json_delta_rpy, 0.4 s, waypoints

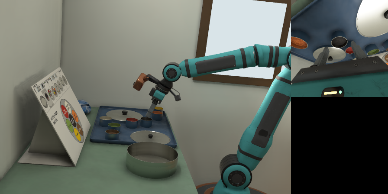R 497 -52 75, 37 -5 -93, 13 99 0, 71. Camera 515 1439 511, 1 -97 -24, -99 -3 10

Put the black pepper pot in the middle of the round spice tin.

{"arm": {"position": {"x": 10.7, "y": -2.0, "z": -37.2}, "rotation": {"roll": 0.0, "pitch": 0.1, "yaw": 0.5}}}
